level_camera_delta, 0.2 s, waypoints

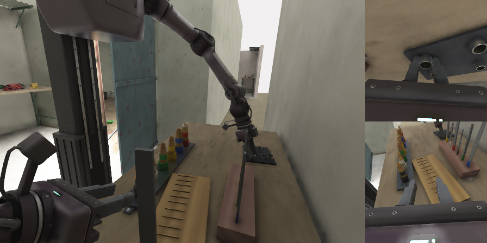R -113 218 274, 47 37 80, 86 0 -50, 38. L 315 356 727, 30 92 -25, 64 0 77, 24. Base. Camera 379, 1 28 96, 100 -2 0

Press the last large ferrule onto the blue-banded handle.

R500500500 L500500500500500500476
